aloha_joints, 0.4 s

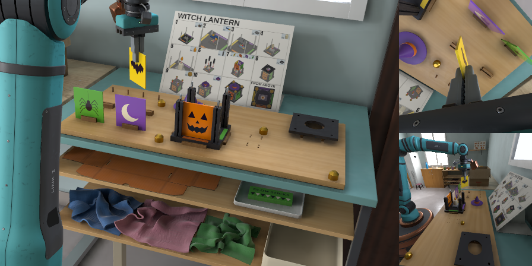R joints -10 8 89 -1 81 -46, 740 115 205, 2 -1 -100, -83 56 -2, 2. Camera -422 -457 607, 86 27 -44, 33 -94 7
[-0.172, 0.147, 1.560, -0.015, 1.415, -0.804, 0.02]

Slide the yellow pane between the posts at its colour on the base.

[-0.005, 0.100, 1.552, -0.008, 1.485, -0.348, 0.00]
